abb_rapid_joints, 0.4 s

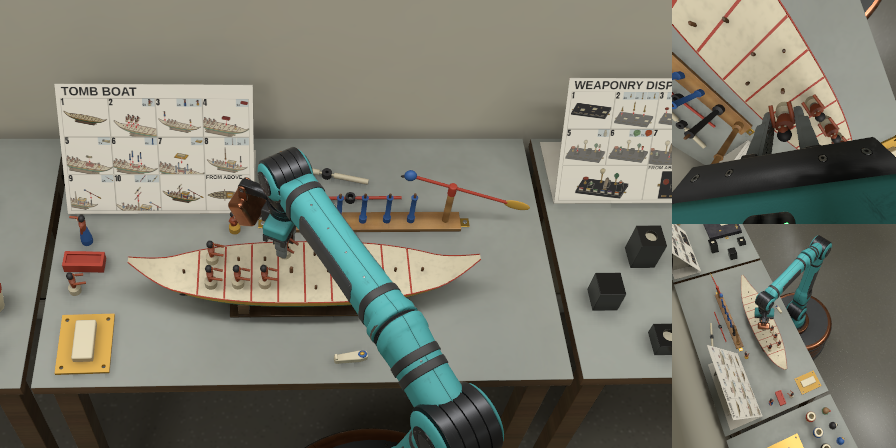R joints -18 -18 108 0 89 -36, 454 129 173, 0 0 -100, -82 58 0, 28. Camera -588 331 1696, 57 -17 -81, -22 -97 5
MoveAbsJ [-18.3,-17.6,108.4,-0.2,89.2,-36.4], vmax, fine, tool0;
g_MoveTo 28.0;

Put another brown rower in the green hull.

MoveAbsJ [-21.1,-13.8,108.4,0.3,85.1,-57.9], vmax, fine, tool0;
g_MoveTo 0.0;
